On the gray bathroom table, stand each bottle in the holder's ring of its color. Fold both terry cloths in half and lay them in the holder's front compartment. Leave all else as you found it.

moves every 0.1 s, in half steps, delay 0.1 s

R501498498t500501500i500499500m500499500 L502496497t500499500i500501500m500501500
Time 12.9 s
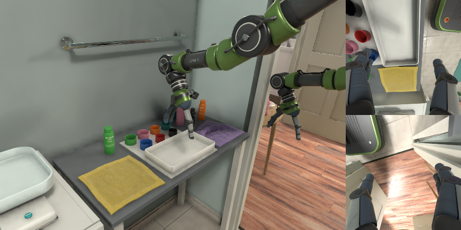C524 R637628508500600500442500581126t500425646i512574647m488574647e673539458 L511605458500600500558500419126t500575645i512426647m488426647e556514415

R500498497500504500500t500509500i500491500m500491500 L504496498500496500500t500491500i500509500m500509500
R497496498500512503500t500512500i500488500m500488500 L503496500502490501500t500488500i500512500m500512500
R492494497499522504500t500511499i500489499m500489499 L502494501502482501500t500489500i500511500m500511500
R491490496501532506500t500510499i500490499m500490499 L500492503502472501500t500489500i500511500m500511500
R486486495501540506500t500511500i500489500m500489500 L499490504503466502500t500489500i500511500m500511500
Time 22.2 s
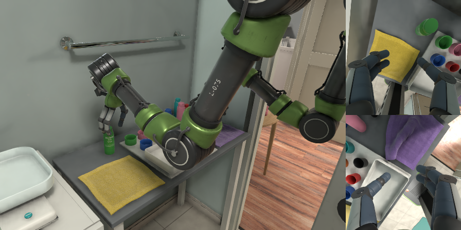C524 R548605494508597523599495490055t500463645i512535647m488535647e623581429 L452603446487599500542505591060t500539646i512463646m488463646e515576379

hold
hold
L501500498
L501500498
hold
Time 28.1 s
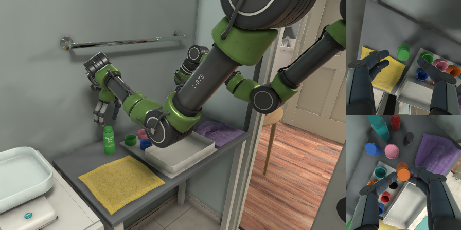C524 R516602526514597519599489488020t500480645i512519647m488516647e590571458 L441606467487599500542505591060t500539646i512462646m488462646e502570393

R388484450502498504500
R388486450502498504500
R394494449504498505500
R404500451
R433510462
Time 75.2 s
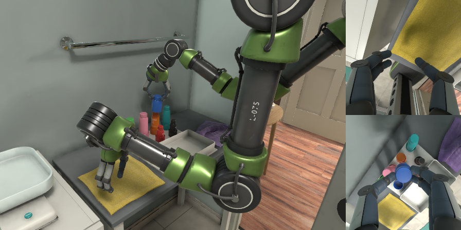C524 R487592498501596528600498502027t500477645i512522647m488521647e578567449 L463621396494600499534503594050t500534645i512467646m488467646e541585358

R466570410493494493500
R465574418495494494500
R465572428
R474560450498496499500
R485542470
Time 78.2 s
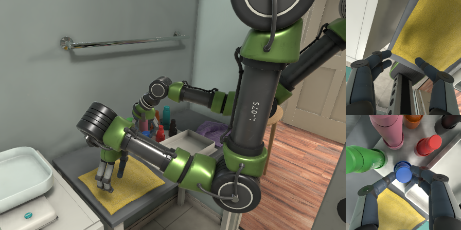C524 R477624476504597525600494507027t500477645i512522647m488521647e576568440 L463621396494600499534503594050t500534645i512467646m488467646e541585358

R503496500t500502500i500498500m500498500 L503506500t500497500i500502500m500502500
R503484500t500499500i500501500m500501500 L503512500498500499500t500494499i500505500m500505500
R501468498t500498500i500502500m500502500 L503516500t500499500i500501500m500501500
R503452495t500497500i500503500m500504500 L502520501500500497500t500496499i500503499m500503499
R505444486498498499500t500496500i500504500m500505500 L502524501t500501500i500500501m500501500
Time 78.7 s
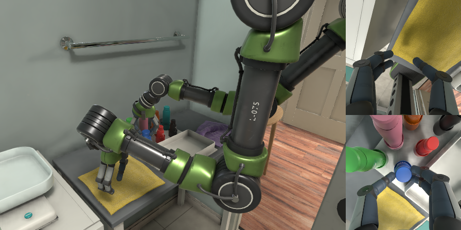C524 R477621476504597525600494507031t500475646i512524647m488523647e576568440 L463623396495600499534503594041t500529645i512471646m488471646e541585358

R510460465496496499500t500497500i500504500m500505500 L502528501500500497500t500497500i500502500m500502500
R513486443491492499500 L503532500498500496500t500501501i500501501m500500501
R519514418487490501500 L503534500i500501500
R522530403486486500500 L502534501498500496500
R523538391484484501500 L502532501
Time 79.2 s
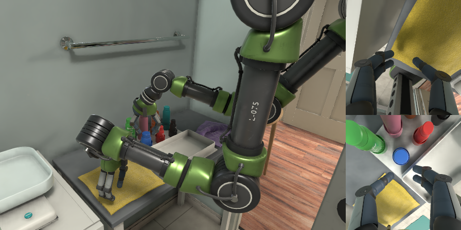C524 R479616465503598520599494512039t500471646i512528647m488528647e578570437 L463630396498600498534503594040t500529646i512472647m488472647e541585358

R526538388486484500500 L502528501
R525534385484484498500 L503524500
R525528385484484498500 L503518500
R524522384484484498500 L503514500
R524524387485484497500 L502510501
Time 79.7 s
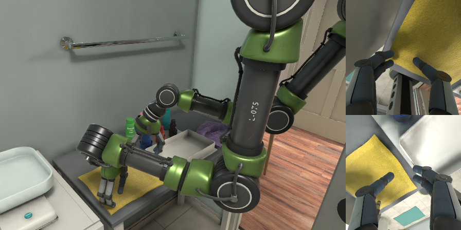C524 R484624440502600509597496525039t500471646i512528647m488528647e585575430 L463636396499600497535503594040t500529646i512472647m488472647e540585358

R521538402487486498500 L503508500
R517554424490490497500 L503506500
R513560455 L503506500
R506554477 L503506500
R503540492497498500500 L503506500
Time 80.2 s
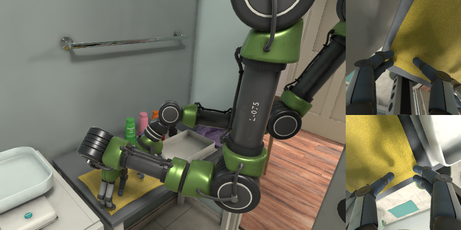C524 R487634422503600502594496533039t500471646i512528647m488528647e588577425 L463638396499600497535503594040t500529646i512472647m488472647e541585358

R501528498 L503504500
R502514501
hold
Rt500499500i500500499
hold
Lt500501500m500500499
Rt500503501i500496500m500495500 Lt500496500i500505500m500505500
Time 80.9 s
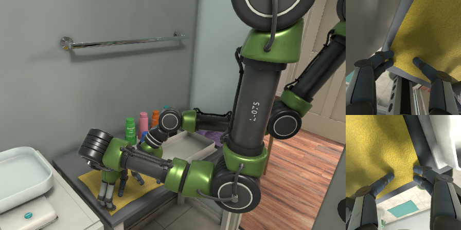C524 R487639421503600501594497534039t500472645i512528646m488528647e588577425 L463639396499600497535503594040t500529646i512472647m488472647e541585358

R503500500t500504500m500494499 L502502501t500495500
R501502498t500505500i500495500 L503502502i500505500m500505500
R500502497t500506500i500495500m500494500 L505502503t500499500i500506500m500506500
R500502497i500495500 Li500506500m500506500
R501502496t500506500i500495500m500495500 L506502502i500506500m500506500
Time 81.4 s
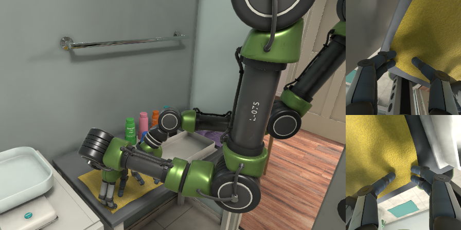C524 R487639421503600501594497534030t500475646i512523647m488522647e588577425 L463639397499600498535503594032t500526646i512478647m488477647e541585358

Rt500506500i500495500m500495500 L506502502i500506500m500506500
R502502497t500507499i500495500m500494500 L508502503i500506499m500507499
R502502497t500507499i500495500m500495500 L508502503i500507499m500507499
R502502497t500501499i500495500m500494500 L509502504i500507499m500507499
R501502496i500495500m500494500 L509502504m500506499
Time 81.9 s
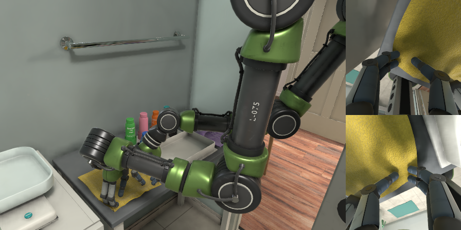C524 R486639420503600501594497534017t500482646i512517647m488515647e587576425 L463639397498600497534503594024t500525645i512485647m488484647e541585358

R501502496i500494500m500494500 L509502504i500505500m500506500
R499500494i500494499m500493499 L509502504i500505500m500506500
Ri500494500m500492499 Li500505500m500506500
Ri500494500m500492499 Li500506499m500507499
R500500497i500494500m500493499 Li500506499m500507499
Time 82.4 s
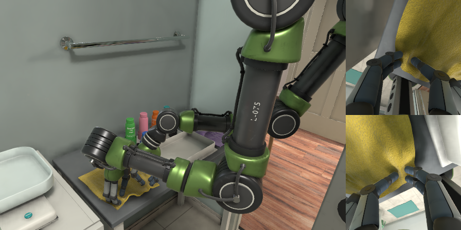C524 R486639420503600501594497534012t500481645i512511647m488510648e587576425 L464639398498600497534503594017t500525645i512491647m488490648e542585358

Ri500493499m500492499 Li500506499m500507499
Ri500492499m500492499 Li500505500m500507499
Ri500493499 Li500505500m500507499
Rt500502500i500496498m500496498 Lt500496499i500502499m500504498
Rt500507498i500494497m500493496 Lt500491498i500506497m500507497
